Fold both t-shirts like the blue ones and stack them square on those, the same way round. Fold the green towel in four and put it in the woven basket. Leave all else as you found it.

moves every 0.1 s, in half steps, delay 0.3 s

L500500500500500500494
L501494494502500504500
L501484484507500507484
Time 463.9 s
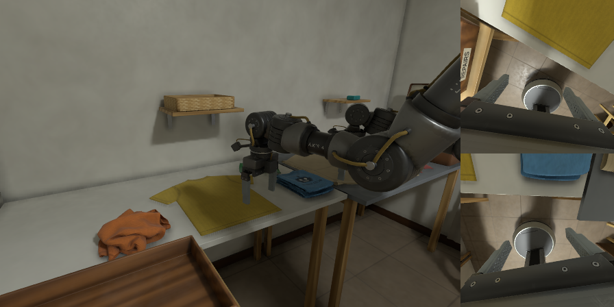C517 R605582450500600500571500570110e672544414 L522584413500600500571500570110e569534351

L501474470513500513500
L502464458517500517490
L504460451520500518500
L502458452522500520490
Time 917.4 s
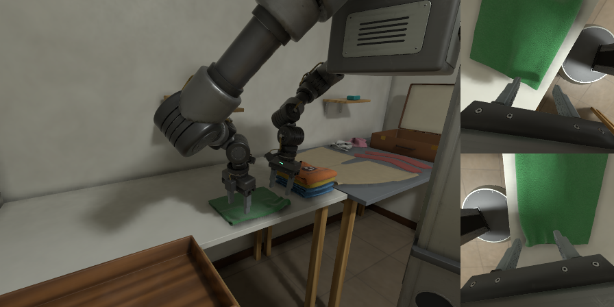C517 R545603462487599499428491568065e585501507 L508603429503599516572509431065e481522362

R456494530500466498500 L527494506502466498500
R458494526500464498500 L527494506502464498500
R462492521500464498500 L523494508502464498500
R465492517502466498500 L521492510502466496500
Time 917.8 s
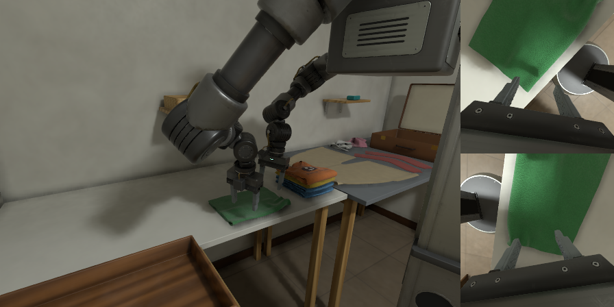C517 R536601469490599495413493548069e579495506 L513601430502598518587507451069e485525362

R467490515502466498503 L521492510502466496503
R469490513502464498500 L519490514502464498500
R469490511502464498500 L519492514502464498500
R469490511504464498500e464476475 L517490517502464498500
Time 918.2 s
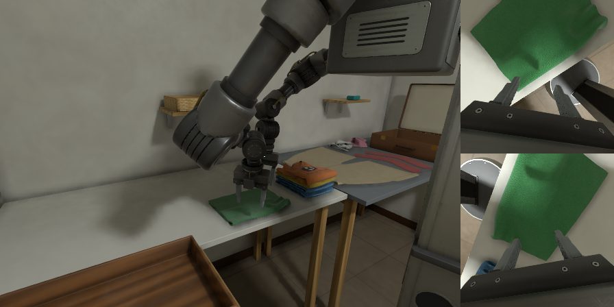C517 R528600473493600494403495525069e573491503 L517600432499598519597505475069e489528363

R469490509504466498500e464476473 L517490517502466498500
R468490507504466500500 L516490519502466498500e524508526
R470490505502466498503 L516492521502466498503e517500533
R470490507502464498500 L516490525502464498500e511494539
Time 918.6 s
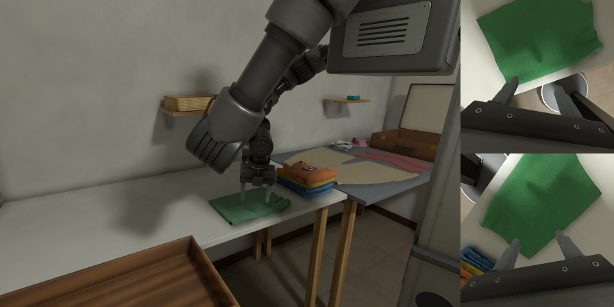C517 R522598475496600494400496499072e566487499 L521598435496598520600504500072e495531367

R470490505504466498500 L516490525502464498500e510490541
R470490501504464498500e475496466 L516490525502464498500e508488543
R472490498504466498500e479502468 L514490525502466498500e508488543
R478492500502472500500e486504475 L512494519500474498500e507490538
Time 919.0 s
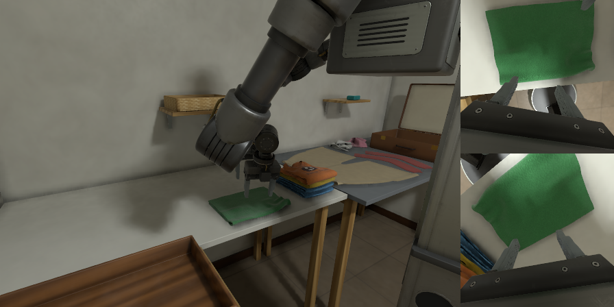C517 R516596477499600495403498475075e559484492 L524596440493598520597502525075e498531374

R486496499502482500500e490502483 L507494515500482498500e504490526
R494498499500490500500 L503498508500490500500e501494514
hold
R500498500500500500500
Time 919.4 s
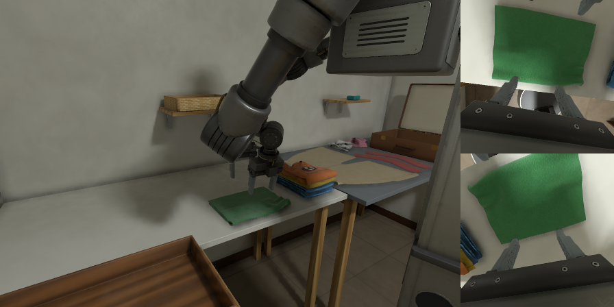C517 R510594477501600497411500454075e556484487 L527595444490598519589500545075e499529381

hold
hold
R500506500 L502504500
R500518500e500520498 L502516500e500518500
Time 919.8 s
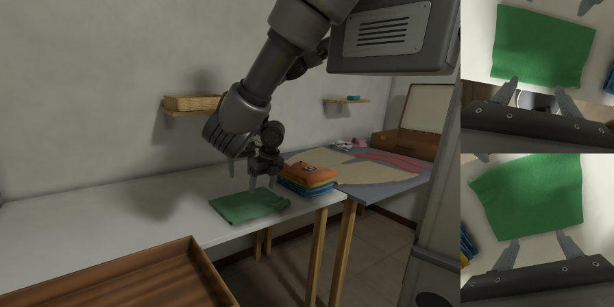C517 R510594477501600497412500452075e556484487 L527594445489598519588500548075e499528382

R500536500e500536500 L500534498e500536498
R500548500e500548498 L500550500e500548498
R498554502e499552494 L498554500e499546494
R500550500e500548496 L500550500e498544496
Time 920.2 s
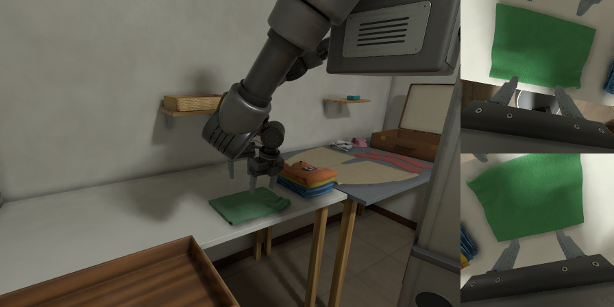C517 R510596477501600497412500452075e556488486 L527597445489598519588500547075e499532381

R502540500e500542502 L500540498e498544500
R500524498e501528510 L500524500e501538506
hold
hold
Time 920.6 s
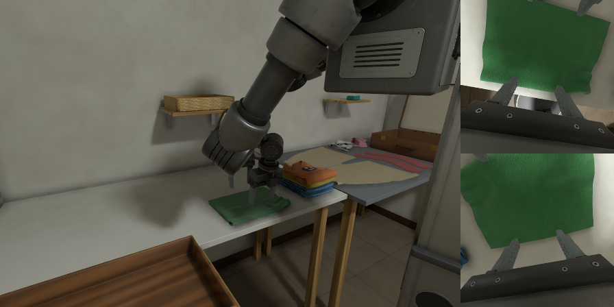C517 R510607477501600497412500452075e556498486 L527607445490598519588500547075e499541381

hold
hold
R502500500
L500502500
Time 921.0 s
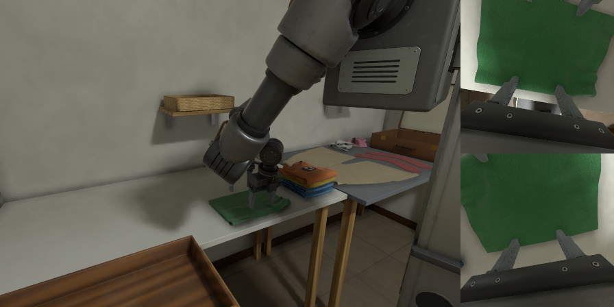C517 R510609477501600497412500452075e556500487 L527609445489598519588500547075e499543382

R500510502 L502510502
R500520502 L502520502
R500532502e504536478 L500530504500500498500
R500538504e504542472 L498536504
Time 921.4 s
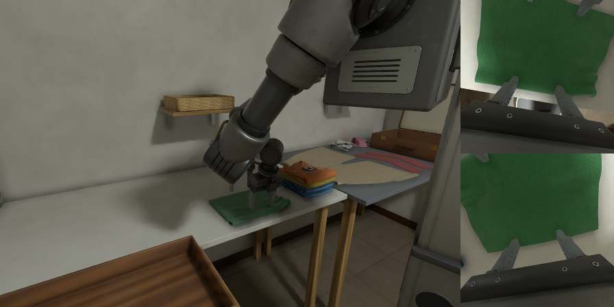C517 R510609477501600497412500452075e556500486 L527609445489598519588500547075e499544381

R502536502e500538472 L498532504
R500528504e500528476 L500524502500500500500
R500514504e499516488 L500512502
hold
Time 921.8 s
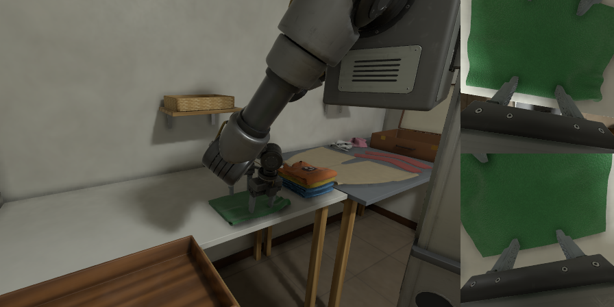C517 R510616477502600497412500452075e557507481 L527616446490598518588500547075e499544380

R500508502500500500492 L500508500500500500492
hold
hold
R500508502500500500504
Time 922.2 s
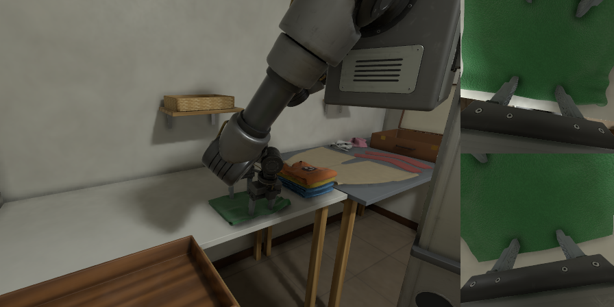C517 R510617477501600497412500452075e557509480 L527617446490598519588500548075e499544380

hold
hold
R500506502500500500490 L500508500498500498490
hold
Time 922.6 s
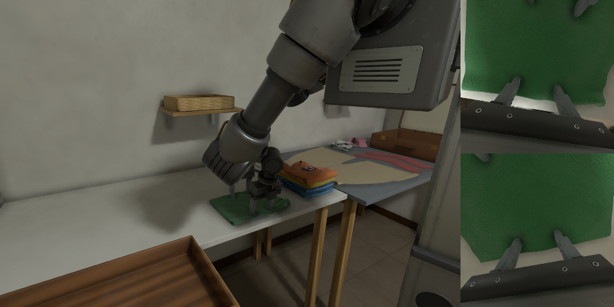C517 R510617478502600497412500452068e556509479 L527617446490598519588500548067e499544380

hold
hold
hold
hold
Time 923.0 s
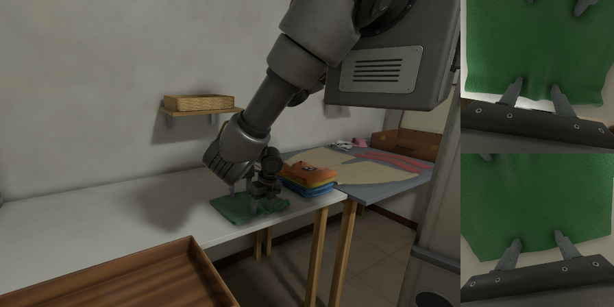C517 R510617478502600497412500452058e556509480 L527617446490598518588500548057e499544380

R502508500500500500490 L498506498500500500490
hold
R500506500500500500497
hold
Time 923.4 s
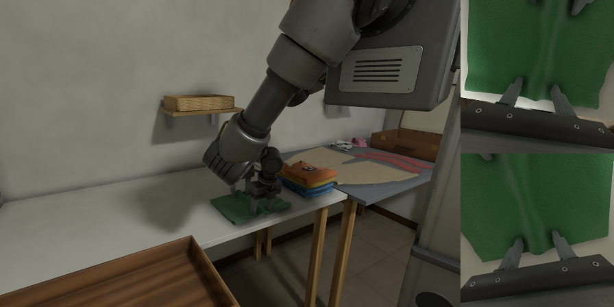C517 R510617478501600497412500452049e557509480 L527617446490598518588500547057e499544380

hold
hold
R500506500500500498490 L500506500500500500490
R500506500500500500490
hold
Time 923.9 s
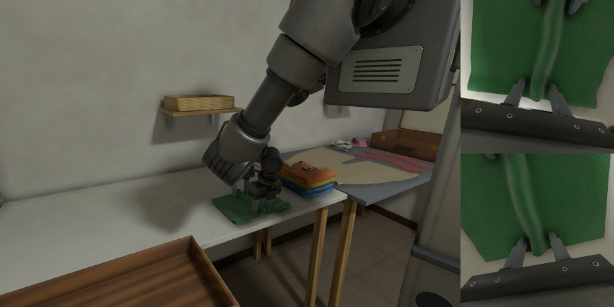C517 R510617478501600497412500452046e557508480 L527617446490598518588500547048e499544380

hold
R502506500500500498490 L500506498498500500490
R502506500500500498490
hold
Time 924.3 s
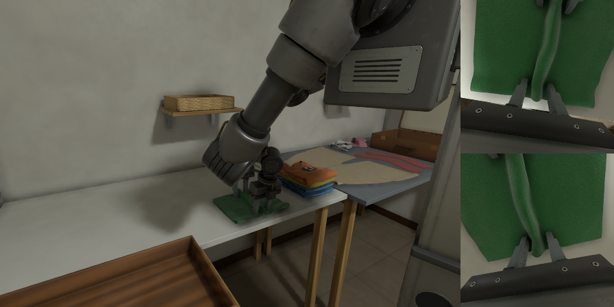C517 R510617478501600498412500452036e557508480 L527617446490598519588500547038e499544380

L500506498500500498500
R500506500498500500490 L500506498500500498490
hold
hold
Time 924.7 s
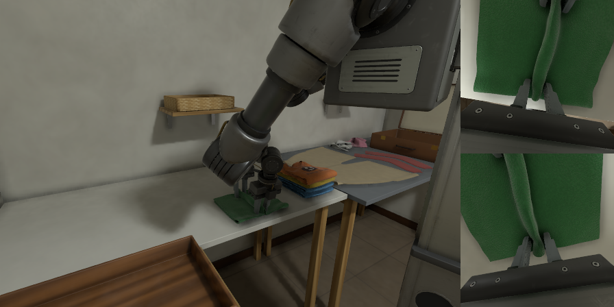C517 R510617478502600498412501452027e556508479 L527617446490598518588500548028e499544380

hold
R502506502500500500491 L498506498500500500490
R500506502500500500491 L498506498500500500490
R500506500500500500495 L500506498498500500494
R500506500500500500495 L500506498498500500494
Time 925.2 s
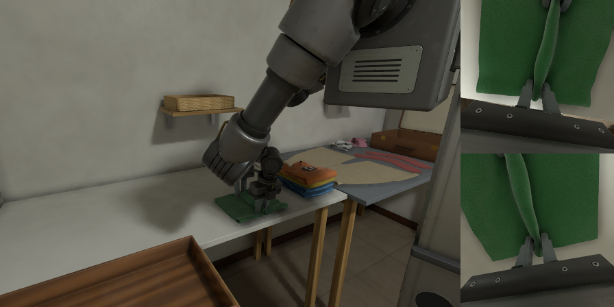C517 R510617478502600497412500452012e556508480 L527617446490598518588500548014e499544380

R500506500500502500495 L500508498500500500495
R500506500500502500495 L500506498500500500495
L500506498498500500495
hold
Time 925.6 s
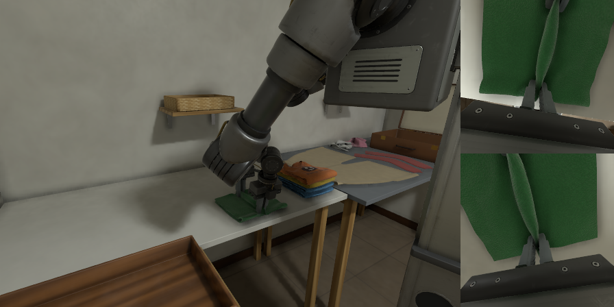C517 R510617478502600497412500452009e556508480 L527617446490598518588500548009e499544380

R500506500500500500500
hold
hold
R500502500 L498504498
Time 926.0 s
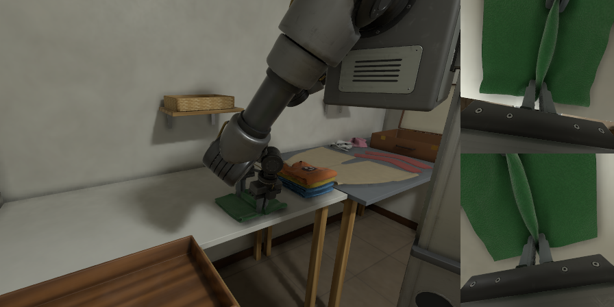C517 R510617478502600497412500452009e556508480 L527617446490598518588500548009e499544380

R500490500e502488498 L498490498e496484496
R500472502e502470498 L500472498e496466496
R498454500e500454500 L500454498e498452498
R500446500e501448506 L502448498e500452500
R502448500e501450506 L502448498500500500500e500454500
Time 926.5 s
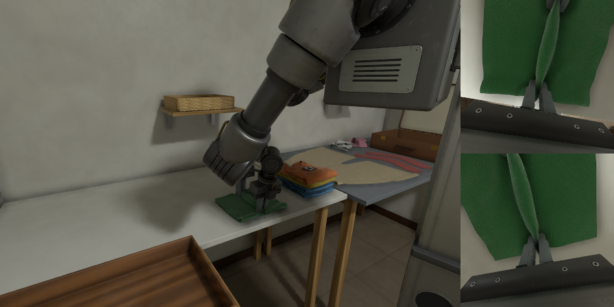C517 R510616478502600497412500452008e557506480 L527615446490598518588500548009e499541380

R500458502e500458498 L502458500e500454498
R500474502e499472488 L500474500e498464498
R500492500
hold
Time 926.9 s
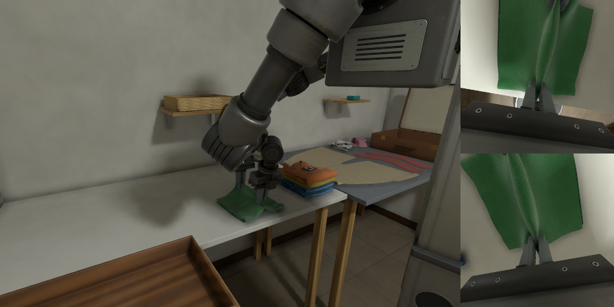C517 R510605478502600497412500452008e557496481 L527605446490598518588500548009e499531380

hold
hold
L500500500
R500496500 L500498500500502500500
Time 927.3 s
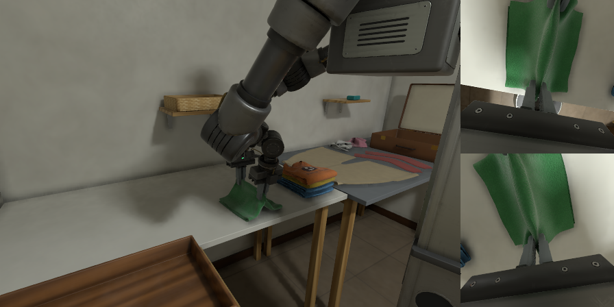C517 R510603478502600497412500452008e557494479 L527603446490598518588500548009e499529380

R502486502500506500500 L496488498500508502500
R506474505498514502500 L490476497500514502500
R511462509496522502500 L484464495498522504500
R513454511494528504500 L480456498496528504500e469474517
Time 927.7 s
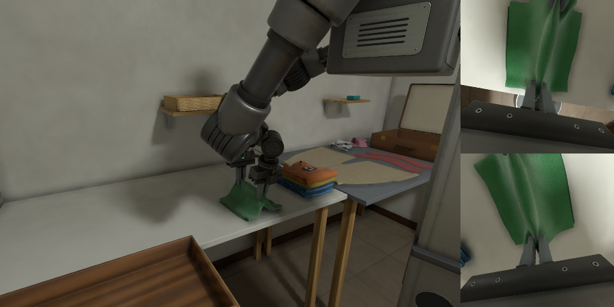C517 R510602478502600497411500454008e557493481 L527602446490598519589500546009e498529380

R511456511494532504500 L478456500497532506500e460460527
R511462513494532504500 L476462500497532506500e454452530
R511470511495532506500 L474470502497532508500e456452528
R511472511497530508500 L472474504497530508500e460452527
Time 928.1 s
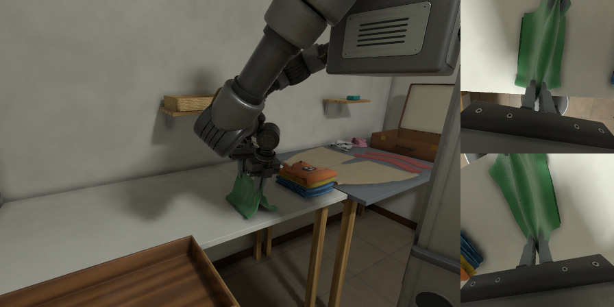C517 R512594480498600494405496470008e562488494 L523594446491598519595503530009e493524382

R509476513497530510500 L473476508497530508500e462450529
R509478513497530510500 L475478510497530510500e466450529
R509478513495530510500 L473478512497530512500e470448529
R509478513497530512500 L471478513497530512500e472448528
